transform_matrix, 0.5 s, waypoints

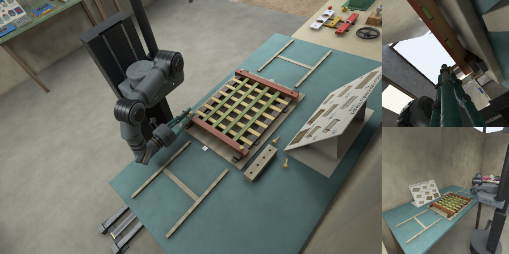R 294 45 78, -2 100 -1, 8 -1 -100, 21. Base. Camera 895 -349 869, -53 33 -78, 70 69 -18
matrix: 0.996 0.085 -0.023 0.294 0.024 -0.006 1.000 0.045 0.085 -0.996 -0.008 0.078; gripper: 0.021
base: 0.000 0.000 0.000

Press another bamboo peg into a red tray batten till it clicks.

matrix: 0.996 0.085 -0.022 0.294 0.023 -0.008 1.000 0.045 0.085 -0.996 -0.010 0.064; gripper: 0.012
